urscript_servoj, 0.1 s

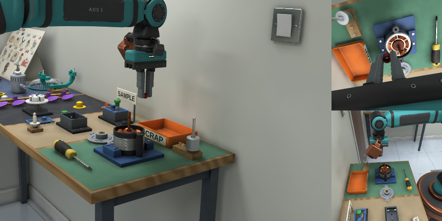R joints 12 3 88 0 88 -83, 687 -140 187, 0 0 -100, -94 33 0, 15. Camera -278 -803 442, 83 51 -25, 53 -85 4
servoj([0.2129, 0.0598, 1.5275, 0.0003, 1.5415, -1.4493])
rq_move(220)

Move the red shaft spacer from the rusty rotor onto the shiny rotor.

servoj([0.2862, 0.1515, 1.4220, -0.0069, 1.5573, -1.5139])
rq_move(231)
